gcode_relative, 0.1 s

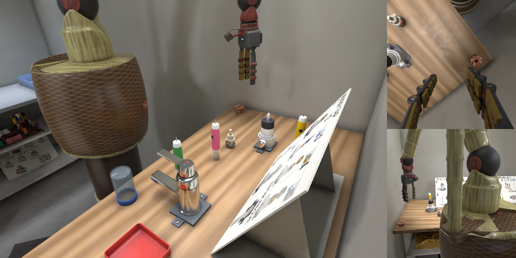R 617 102 195, 4 2 -100, -34 94 0, 62. Base. Camera 515 -840 477, -13 87 -48, 99 11 -6

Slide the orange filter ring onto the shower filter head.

G91 G1 X-2.8 Y11.5 Z-2.0 A0.0 B-0.2 C4.1 S62.1
